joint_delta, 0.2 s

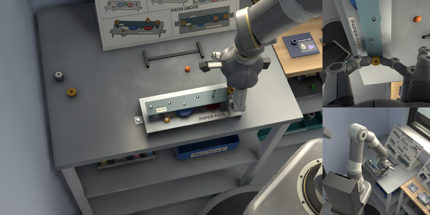R joints -11 16 -32 140 11 29 -1, 393 -116 62, 3 -3 -100, 74 -67 4, 19, tips 0 -23 157, 30 114 166, 0 19 158, -30 111 168. Torso joints 682. Base. Camera 144 446 1004, 32 -37 -87, -71 -70 4

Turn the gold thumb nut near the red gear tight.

R424517425495529519736485t500510496i500495504m500488495r500498501 B500500500
